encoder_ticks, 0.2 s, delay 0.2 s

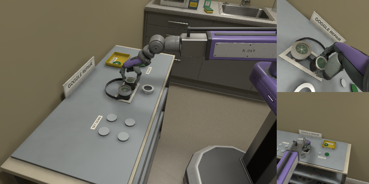R joints 9 84 82 -4 -47 8, 715 -100 899, 1 2 -100, 96 -27 0, 45, tips 14 15 122, 24 75 123, 6 76 123, -8 29 69, -17 31 61. Torso joints 663. Base. Camera 686 752 1467, -2 -80 -60, -100 -2 5
2153,2998,82,2005,1518,2144,45,14,15,122,24,75,123,6,76,123,-8,29,69,-17,31,61,663,0,0,2048

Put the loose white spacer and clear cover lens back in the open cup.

2152,2998,82,2005,1518,2144,53,14,12,122,24,80,123,6,81,123,-8,29,69,-17,31,61,663,0,0,2048
